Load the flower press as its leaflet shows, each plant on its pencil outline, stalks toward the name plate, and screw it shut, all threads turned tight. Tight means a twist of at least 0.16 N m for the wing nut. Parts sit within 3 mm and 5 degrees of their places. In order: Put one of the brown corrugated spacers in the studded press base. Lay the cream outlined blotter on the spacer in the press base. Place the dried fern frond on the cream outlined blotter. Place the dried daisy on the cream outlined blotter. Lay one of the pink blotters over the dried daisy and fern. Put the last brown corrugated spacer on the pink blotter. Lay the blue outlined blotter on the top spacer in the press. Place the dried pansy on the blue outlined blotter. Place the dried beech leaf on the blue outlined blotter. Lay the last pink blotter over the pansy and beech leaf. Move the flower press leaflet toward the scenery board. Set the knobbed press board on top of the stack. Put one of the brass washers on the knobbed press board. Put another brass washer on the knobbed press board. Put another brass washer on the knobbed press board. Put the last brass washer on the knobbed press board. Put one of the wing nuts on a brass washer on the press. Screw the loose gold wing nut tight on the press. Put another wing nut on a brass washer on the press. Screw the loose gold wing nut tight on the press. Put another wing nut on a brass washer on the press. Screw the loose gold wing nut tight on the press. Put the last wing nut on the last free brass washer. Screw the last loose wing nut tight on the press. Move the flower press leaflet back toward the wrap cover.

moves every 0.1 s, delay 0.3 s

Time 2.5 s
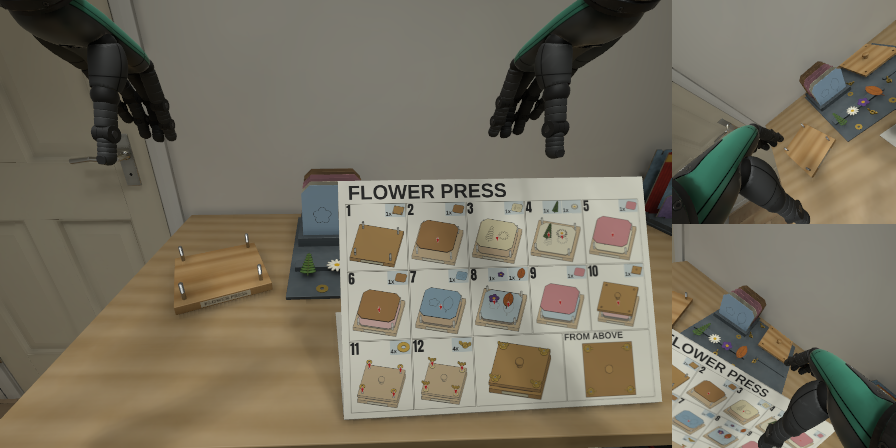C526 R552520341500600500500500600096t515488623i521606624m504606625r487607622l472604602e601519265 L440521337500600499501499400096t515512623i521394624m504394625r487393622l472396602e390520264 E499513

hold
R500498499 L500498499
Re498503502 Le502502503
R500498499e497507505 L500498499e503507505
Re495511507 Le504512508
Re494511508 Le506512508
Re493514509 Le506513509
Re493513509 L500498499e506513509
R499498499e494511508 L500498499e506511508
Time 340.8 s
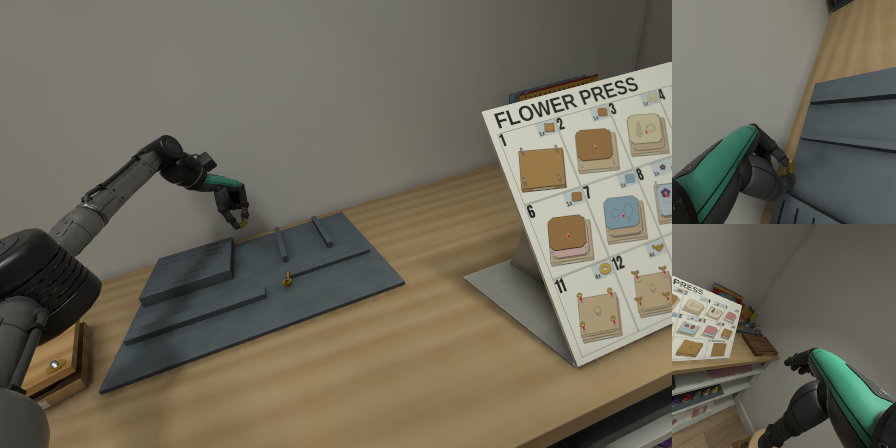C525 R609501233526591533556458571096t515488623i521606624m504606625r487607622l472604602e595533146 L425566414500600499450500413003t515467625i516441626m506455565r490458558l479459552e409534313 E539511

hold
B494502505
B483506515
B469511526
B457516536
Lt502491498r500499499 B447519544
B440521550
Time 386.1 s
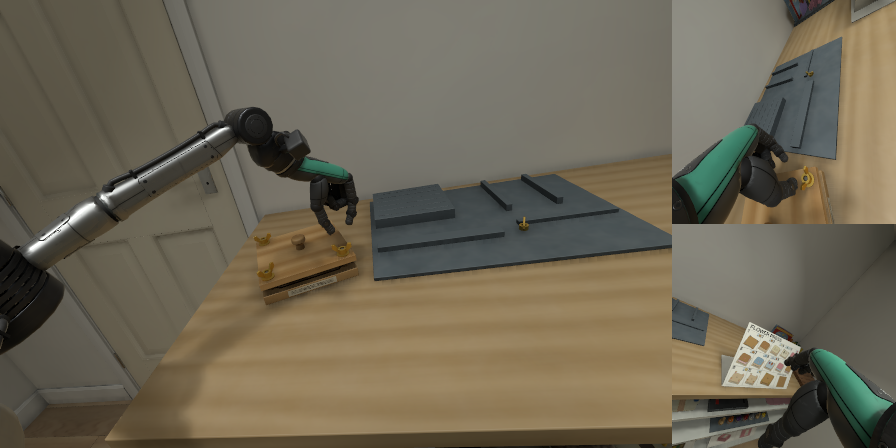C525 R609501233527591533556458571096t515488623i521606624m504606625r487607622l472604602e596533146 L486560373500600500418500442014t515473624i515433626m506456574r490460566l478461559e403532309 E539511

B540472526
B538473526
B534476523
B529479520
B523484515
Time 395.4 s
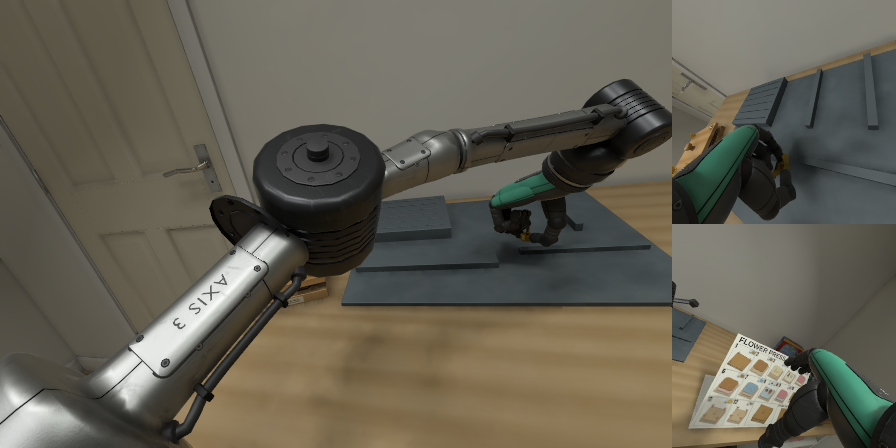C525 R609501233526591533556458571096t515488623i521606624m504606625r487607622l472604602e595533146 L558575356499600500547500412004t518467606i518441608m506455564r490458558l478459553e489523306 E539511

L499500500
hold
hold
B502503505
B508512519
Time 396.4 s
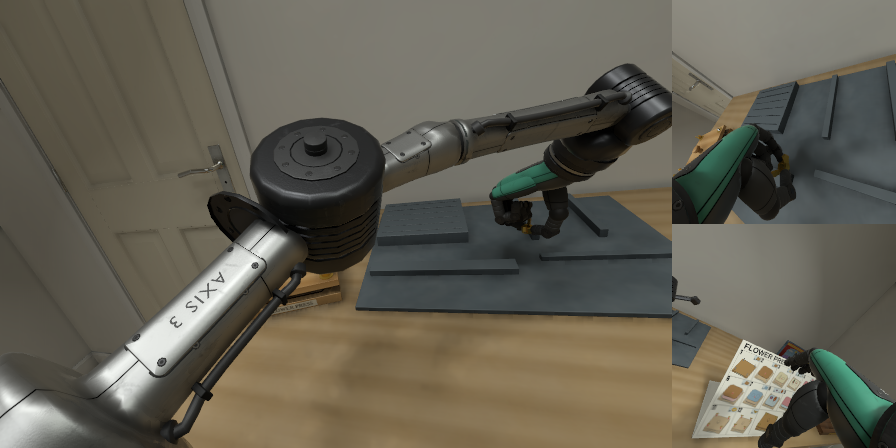C524 R610502233526591534556457571096t515488623i521606624m504606625r487607622l472604602e595533152 L558571356499600501547501412004t518467606i518441608m506455564r490458558l478459553e485522310 E539511

B511517527
hold
hold
hold
hold
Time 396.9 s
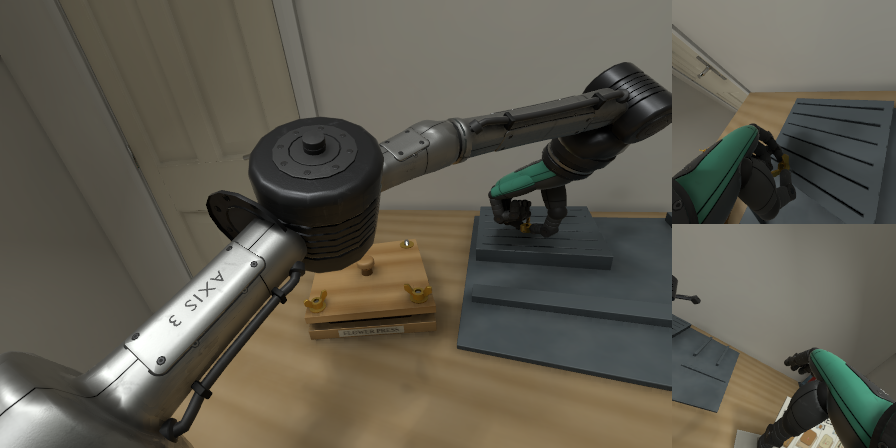C525 R609501233527591532556458572096t515488623i521606624m504606625r487607622l472604602e596532145 L558571356500600499547499412004t518467606i518441608m506455564r490458558l478459553e489522304 E539511

hold
hold
hold
L498498499
L488497503500504501500
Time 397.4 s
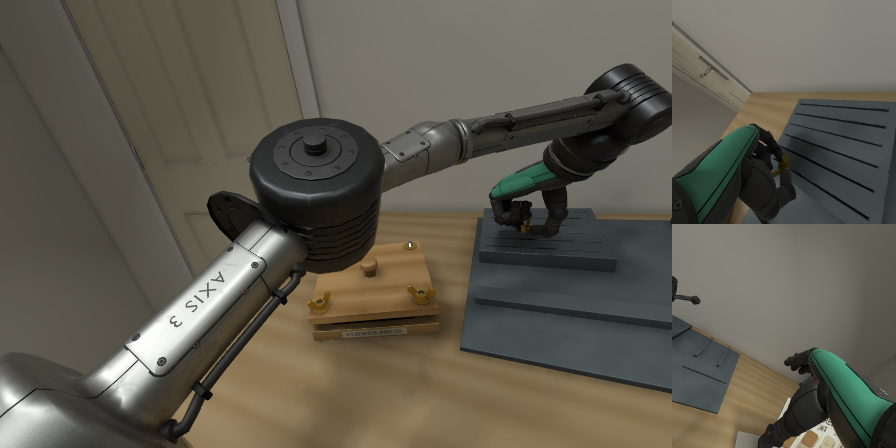C525 R609501233526591533556458572096t515488623i521606624m504606625r487607622l472604602e596532146 L558571356499600500547500412004t518467606i518441608m506455564r490458558l478459553e489522305 E539511

L475495507500509501500
L462492511500513502500
L453490512500516502500
L448489513499518503500e436486518
L446489513499519503500e432490513
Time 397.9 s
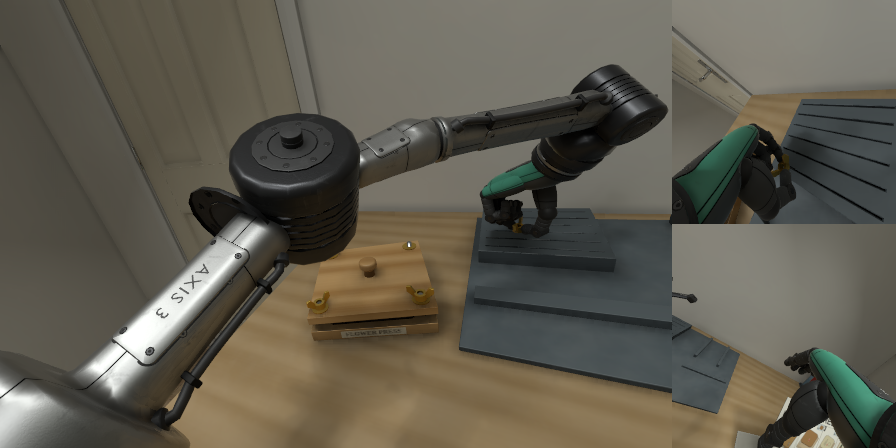C525 R609501233526591533556458571096t515488623i521606624m504606625r487607622l472604602e595533146 L551570358498600500540501408004t518467606i518441608m506455564r490458558l478459553e477518311 E539511

L446489513499519503500e434495508
L446490513500518503500e438500504
L452496512500516503500e446503500
L461503510500513503500i501505497r500499500
L478512506499508502500
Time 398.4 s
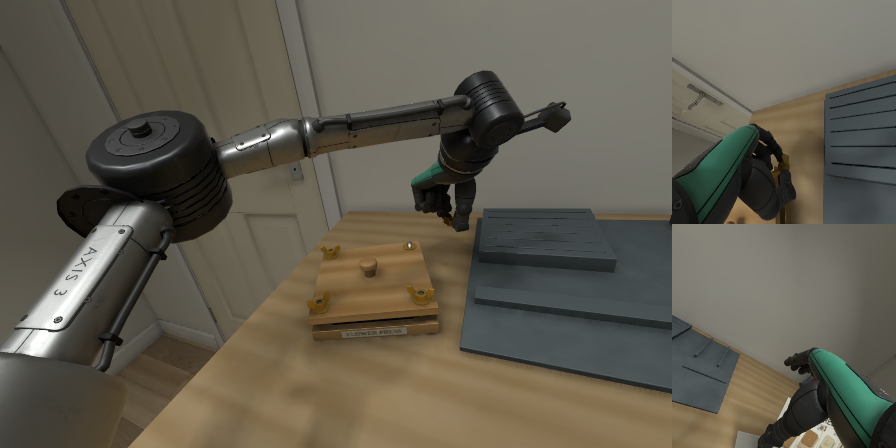C525 R610501233526591533556458571096t515488623i521606624m504606625r487607622l472604602e595533146 L525565364494600501509501400004t518467606i518441608m506455564r490458558l478459553e444515318 E539511

L491518502
L500514500
hold
hold
hold
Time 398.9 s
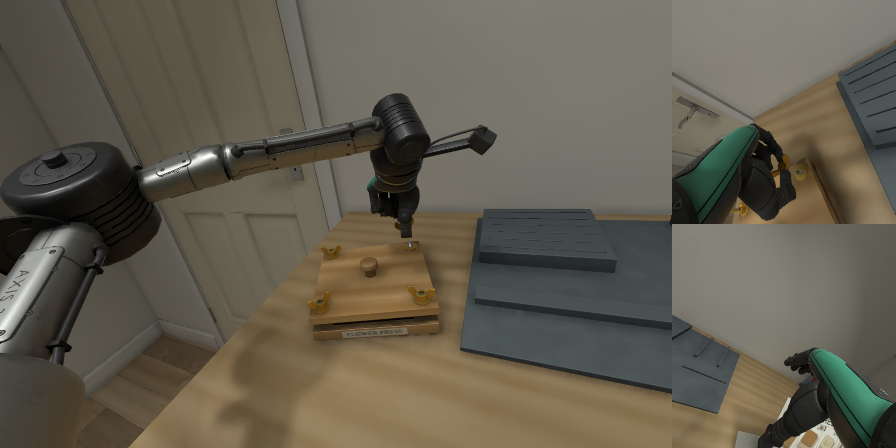C525 R610501233526591533556458571096t515488623i521606624m504606625r487607622l472604602e595533146 L512570368491600501494501400004t518467606i518441608m506455564r490458558l478459553e432518318 E539511

hold
hold
hold
L499500501
hold
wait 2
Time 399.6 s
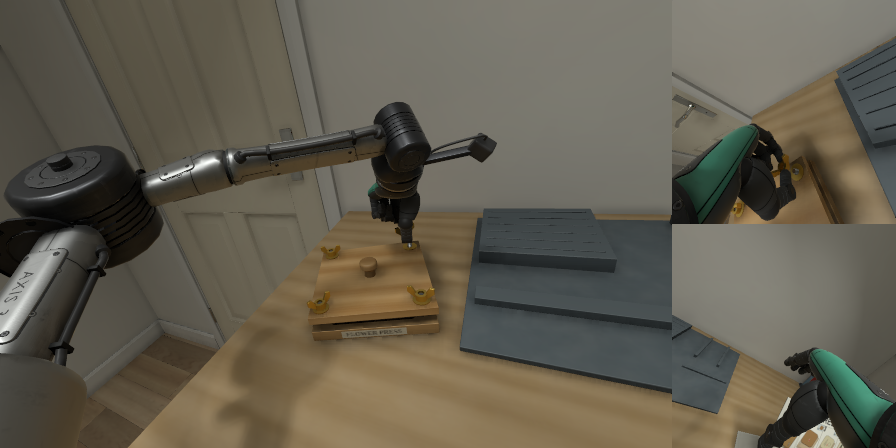C525 R610501233526591533556458571096t515488623i521606624m504606625r487607622l472604602e595533146 L512570368491600501494501400004t518467606i518441608m506455564r490458558l478459553e433518318 E539511

L503503495501500500500
L505505492
L505505493501500500500
hold
hold
hold
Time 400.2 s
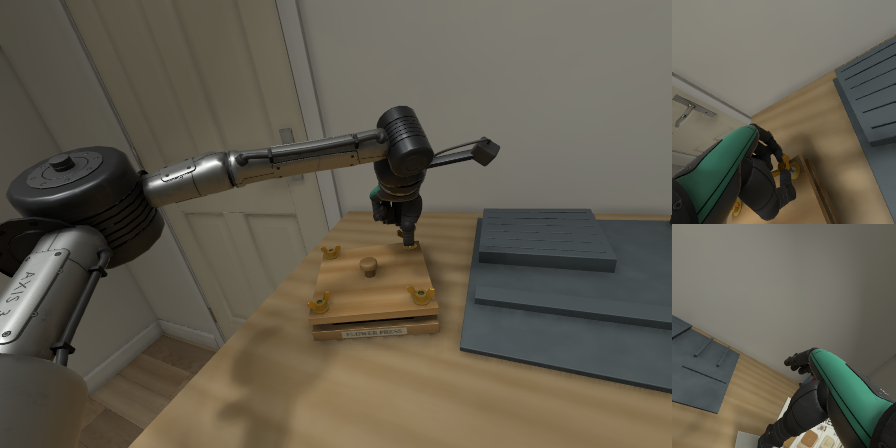C525 R610501233526591533556458571096t515488623i521606624m504606625r487607622l472604602e595533146 L513572366491600502494502400004t518467606i518441608m506455564r490458558l478459553e433519318 E539511

L499500500
L499502500
L499503500
hold
L499501500
L499502500
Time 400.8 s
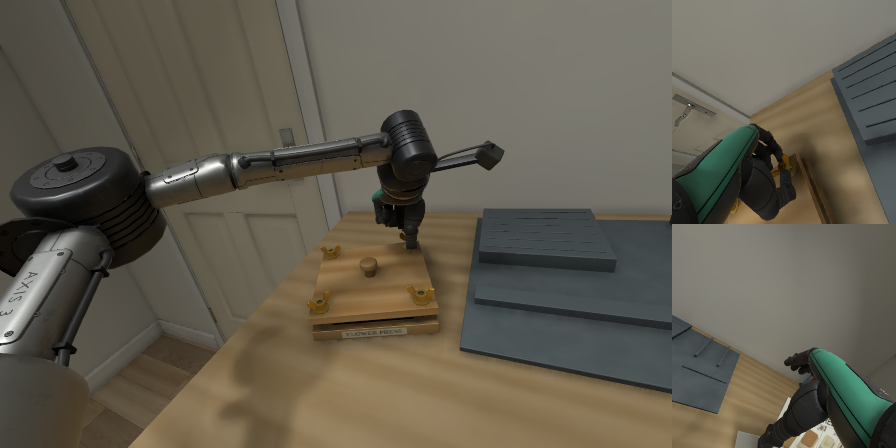C525 R610501233526591533556458571096t515488623i521606624m504606625r487607622l472604602e595533146 L514573366491600503494502400004t518467606i518441608m506455564r490458558l478459553e433519318 E539511

L500503500
L500503500
Lt499497500
hold
hold
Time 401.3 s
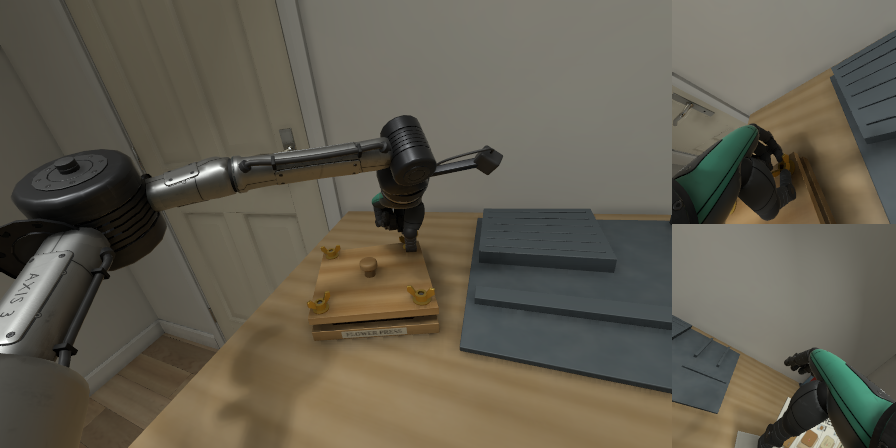C525 R610501233526591533556458571096t515488623i521606624m504606625r487607622l472604602e595533146 L513574366491600503494502400004t518467606i518441607m506455564r490458558l478459553e433519319 E539511

L500501500500514500500
L500501500500528500500e477507497
L499500500500541500500
L499500500500547500500
L499500500500551500500e471515494
L500500500500549500500
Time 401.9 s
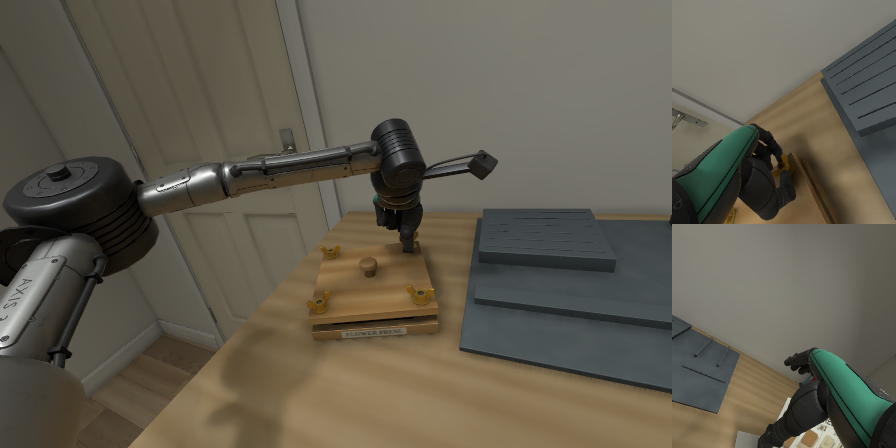C525 R610501233526591533556458571096t515488623i521606624m504606625r487607622l472604602e595533146 L514574366492600505471502404004t517467607i518441607m506455564r490458558l478459553e426522318 E539511

L500500500501534499500
L499500500
hold
hold
hold
